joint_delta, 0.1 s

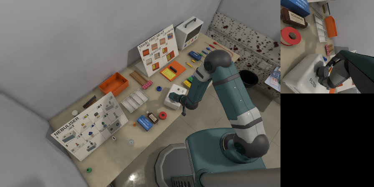R joints -20 58 130 -55 -45, 482 141 912, 43 -30 -85, 58 82 1, 19, tips 16 22 124, 16 67 125, 7 45 63. Torso joints 818. Base. Camera -32 446 1904, 50 -4 -87, -8 -100 1

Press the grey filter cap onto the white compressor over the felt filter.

R500512493495500484t501518496i502483495m500500500 B500500500
